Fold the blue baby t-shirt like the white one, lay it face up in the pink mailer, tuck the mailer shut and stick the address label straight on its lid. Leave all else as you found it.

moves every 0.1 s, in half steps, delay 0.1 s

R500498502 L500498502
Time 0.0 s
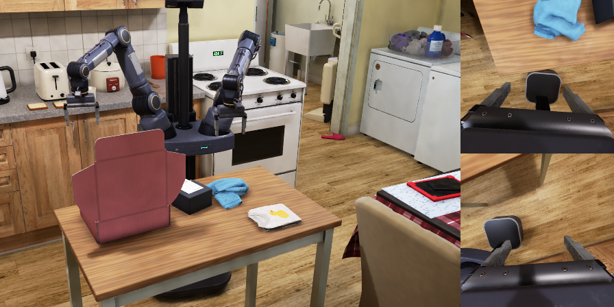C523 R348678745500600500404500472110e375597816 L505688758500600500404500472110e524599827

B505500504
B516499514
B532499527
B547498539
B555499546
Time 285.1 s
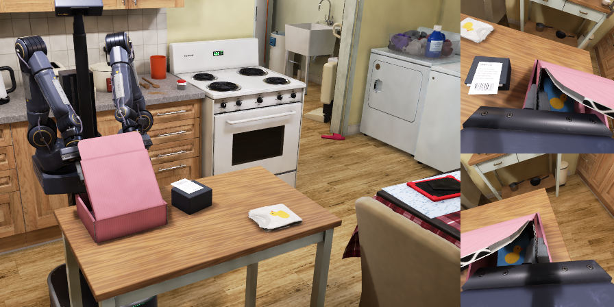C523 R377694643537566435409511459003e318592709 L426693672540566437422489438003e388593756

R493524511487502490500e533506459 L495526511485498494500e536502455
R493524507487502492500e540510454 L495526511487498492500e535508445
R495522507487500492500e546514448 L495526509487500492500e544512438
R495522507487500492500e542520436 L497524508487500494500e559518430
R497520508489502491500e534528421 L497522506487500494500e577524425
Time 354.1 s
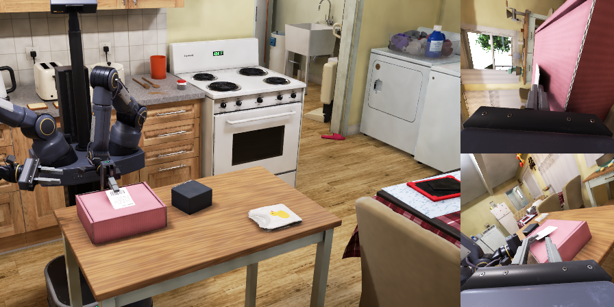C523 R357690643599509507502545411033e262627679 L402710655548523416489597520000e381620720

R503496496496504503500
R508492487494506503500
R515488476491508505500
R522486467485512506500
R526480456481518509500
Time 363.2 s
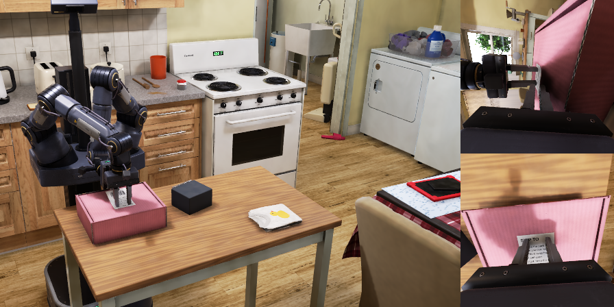C523 R411714638500600500412500452033e347629675 L402710655548523416489597520009e381620721

L492494517
L490496519
L489496522
L489496522
L487496524
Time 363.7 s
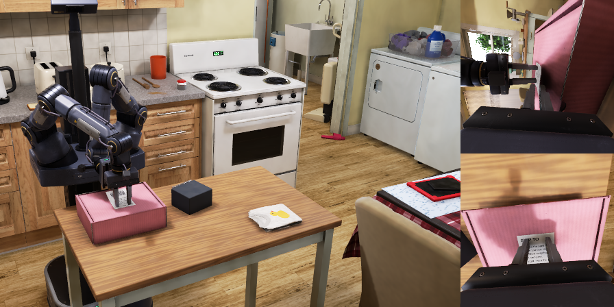C523 R411714638500600500412500452033e347629675 L400709659548523416488597520009e380619722

L487496526502500502500
L486496530504500503500
L484496530504500503500
L482498531506500503500
L484498530506500503500
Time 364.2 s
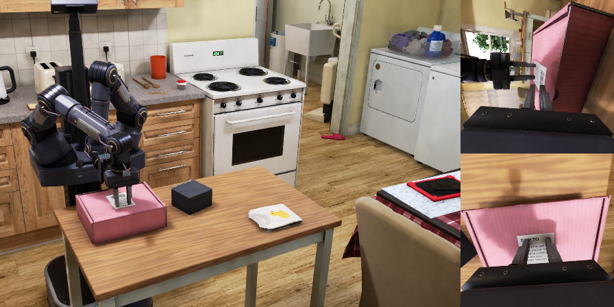C523 R411714638500600500412500452033e347629675 L397708665548526416487597522009e379616725

L486498530506500503500
L487500526506500503500
L489508524507500505500
L491516523507500505500
L493524521509500505500
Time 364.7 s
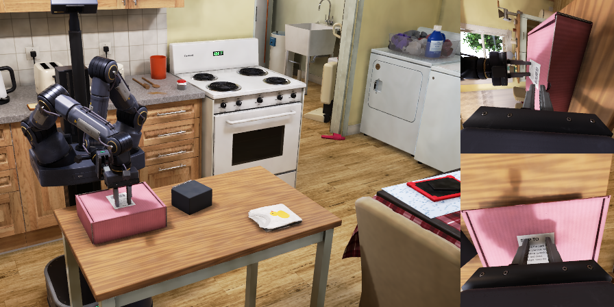C523 R411714638500600500412500452033e347629675 L393709672547533418484595528009e378613728

L494526515509500505500
L497524508506500503500
L500522502504500503500
L502522498504500503500
L504520497
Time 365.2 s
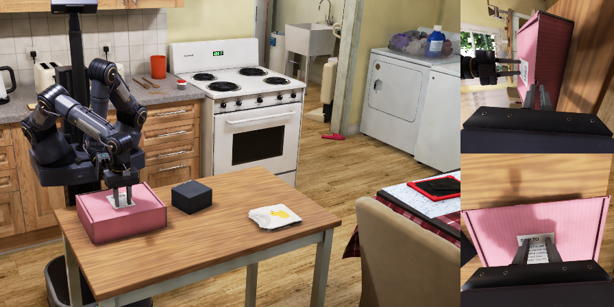C523 R411714638500600500412500452033e347629675 L392715675545539420481592534009e378615726

L505516495502502502500
L505512495502502502500
L504508497
hold
L500498500
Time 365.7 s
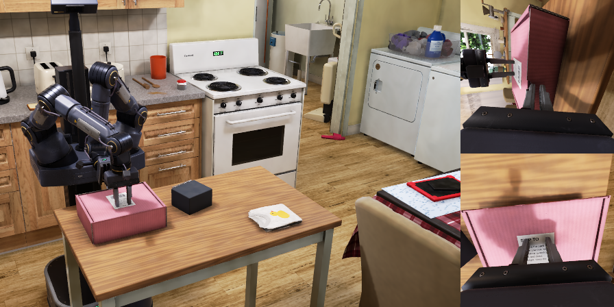C523 R411714638500600500412500452033e347629675 L393719674544542421479591537009e380618723

hold
R498504502
R497504504
R495504509
R492504513
R490504517
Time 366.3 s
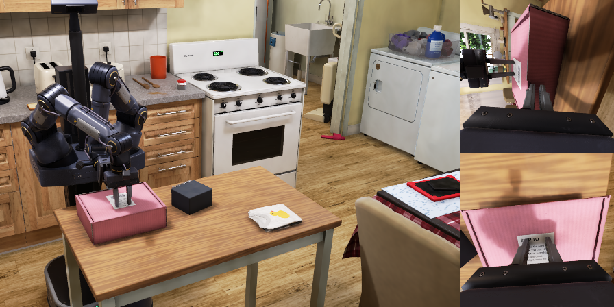C523 R411714638500600499412500452033e346628675 L393719673544542421479591537009e380618723

R490504519
R490504519
R489504522
R489506522
R489506522502498502500
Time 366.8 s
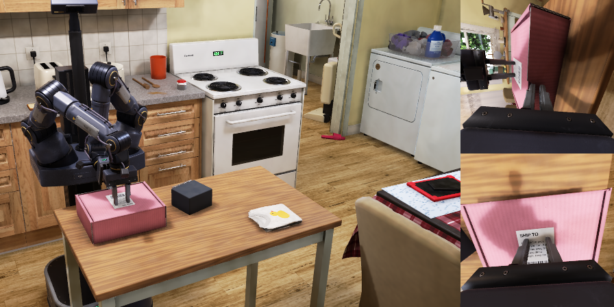C523 R409714642501600499412500452033e344625676 L393719674544542421479591537009e380617723

R489506522
R489506522
R487506522
R487506522
R487506522
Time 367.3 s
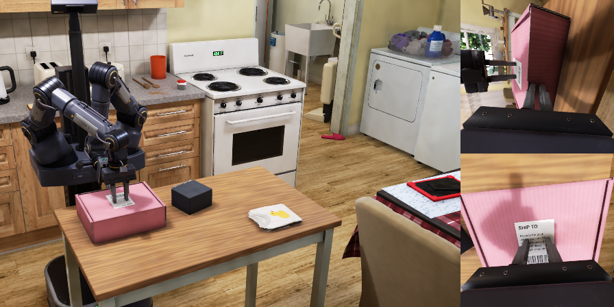C523 R407714646501600499413500451033e342623677 L393719674544542421479591537009e379617723

R489504522
R489504522
R489504522
R489504522
R489506522
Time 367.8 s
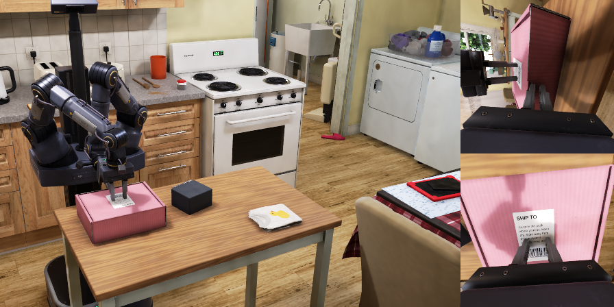C523 R405714650500600499413500451033e341620679 L393719674544542421479591537009e380617723

R488506520
R489504522
R487504522
R488504520
R488504520
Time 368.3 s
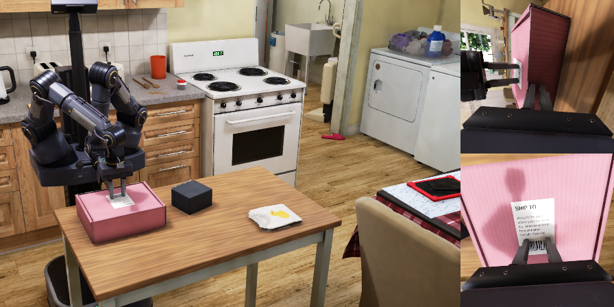C523 R403714654501600499413500451033e339618680 L393719674544542421479591537009e380617723

R492506517
R492504515
hold
hold
R499506504
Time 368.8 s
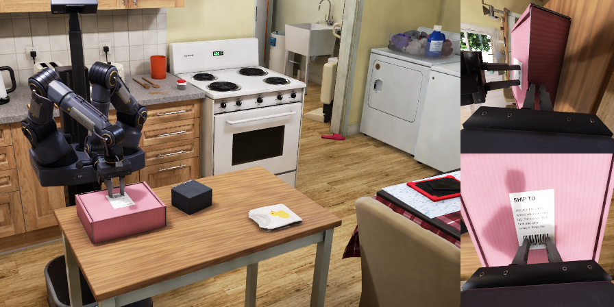C523 R401714656500600499413500451033e338616681 L393719674544542421479591536009e380617723

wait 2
R499492504 L499496508e493496505
R498478502 L498494514
R498464500 L496490519
R498458500500500500508 L499488520500500500507
R496458501 L503484522499496506500
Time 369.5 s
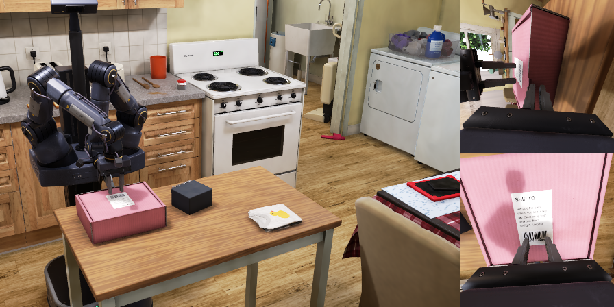C523 R401710656500600500413500451033e337615682 L393718676544542421479591536009e378616725

R494458499502500500519 L507482523496490513515
R487458496 L514478526492488517500
R481458494500500500518 L520476528490486519518
R477454493 L526472531491484521500
R473456492500500500513 L530470530491484523510
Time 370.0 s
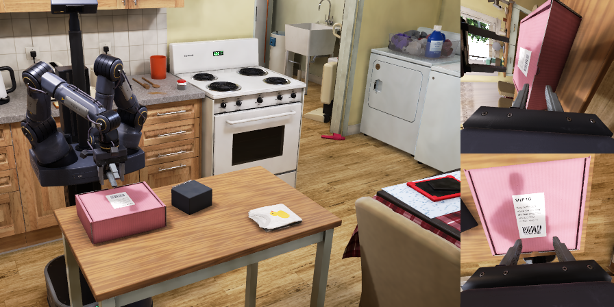C523 R398699655500600500413500451064e332611684 L396713682546544423464589529034e383611729

R472462490 L532470530491484523500
R473466492500500500505 L534470528491484523510
R473468492 L534470528493482525500
R473470492500500502505 L534468526493482525510
R473472492 L531470524495482525500
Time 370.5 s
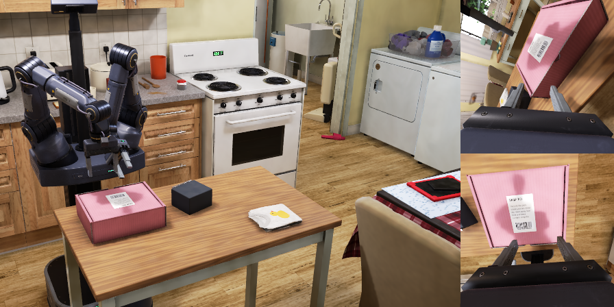C523 R391690652500600501413501451086e325607686 L405705689547549427442580516061e396602741

R475472491500500500506 L529472524495480525510
R475474491 L529470522495480525500
R477474493498500500504 L531470522495482525510
R477478493 L531472520495482523500
R477480493500500500504 L529474520495482523508
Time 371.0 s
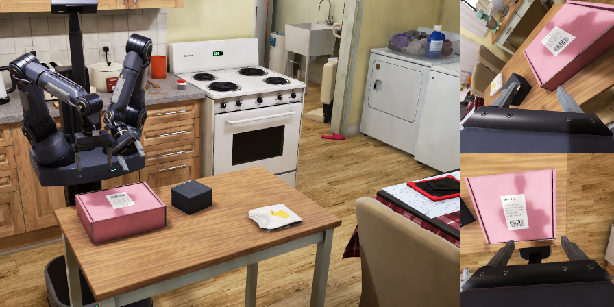C523 R384683650500600500413500451097e319605688 L413698694547557432424565502084e409596760

R477484493 L527474519497482523500
R479486493500500500504 L526476517497484521508
R479488495 L524476515496486519500
R481490494500500500503 L524478513496486517506
R483492494 L522480511498486516500
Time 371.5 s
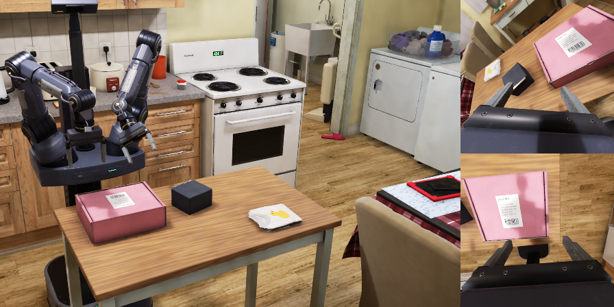C523 R379679648500600500413500451108e315604689 L420692698545563437414549488105e416594779

R483492494 L519482510498488514505
R485496496 L517484510498490514500
R488498498 L515486508498492512500
hold
R496498501 L502496502
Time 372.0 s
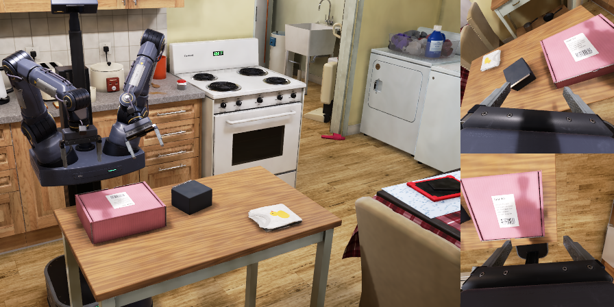C523 R375678646500600501413500451108e313603690 L425688700542568440410538479110e418595790

hold
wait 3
L498500502
L496500503500498500500
hold
hold
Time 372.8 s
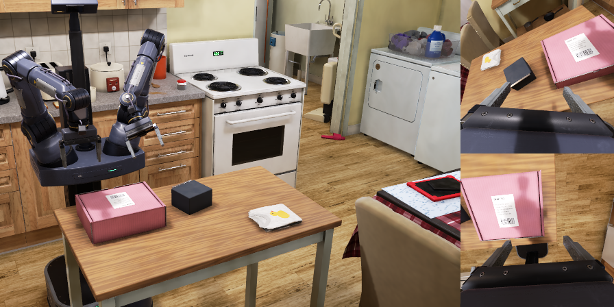C523 R375678646500600501413500451108e313603690 L425688700543568440410538479110e418595790

hold
hold
hold
hold
hold
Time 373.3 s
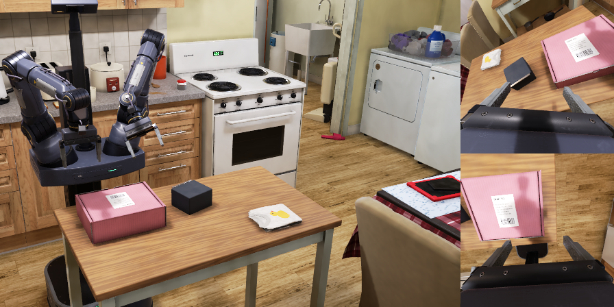C523 R375678646500600501413500451108e313603690 L425688700543568440410538479110e418595790

hold
hold
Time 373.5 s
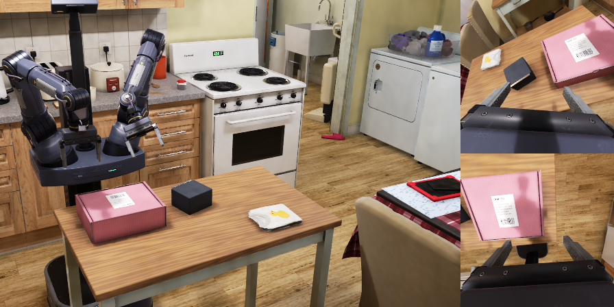C523 R375678646500600501413500451108e313603690 L425688700543568440410538479110e418595790

hold
hold
hold
hold
hold
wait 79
done
